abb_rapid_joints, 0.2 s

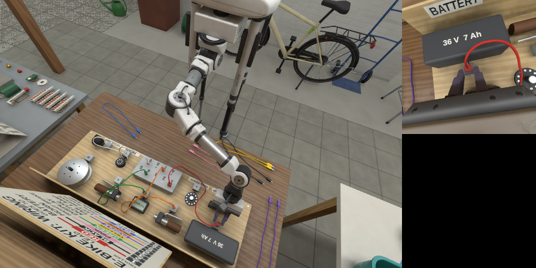R joints 4 91 -102 77 -122 71 -98, 869 334 867, 57 -1 -82, 0 -100 1, 23. Torso joints 640. Base. Camera 1041 255 1658, -54 -16 -83, -41 91 9
MoveAbsJ [4.0,91.1,-102.0,77.0,-121.6,71.1,-97.9], vmax, fine, tool0;
g_MoveTo 22.9;
Set_torso [639.9];
Set_base [0.0,0.0,0.0];

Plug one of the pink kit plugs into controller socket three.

MoveAbsJ [5.7,94.8,-98.7,82.1,-119.1,75.7,-98.1], vmax, fine, tool0;
Set_base [0.1,0.0,0.0];
